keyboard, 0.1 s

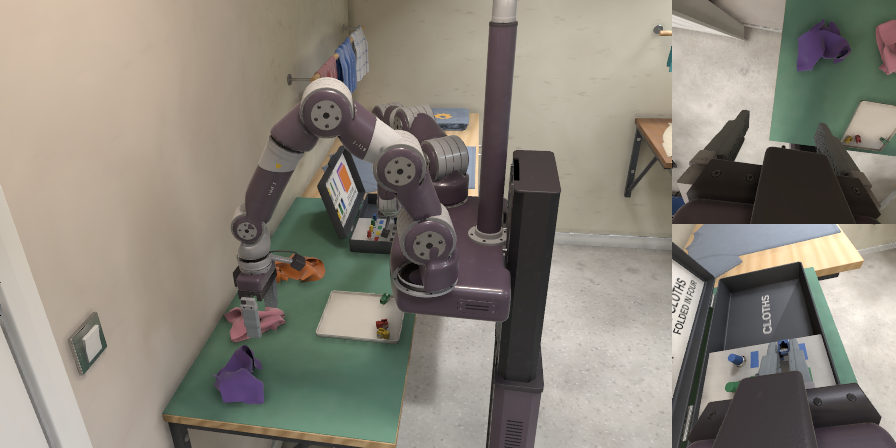R 157 960 1852, 17 61 77, 98 0 -21, 17. L -196 749 1015, 0 100 0, 24 0 97, 94. Base. Camera 1040, -3 47 88, 100 6 0

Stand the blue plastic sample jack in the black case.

R> x7
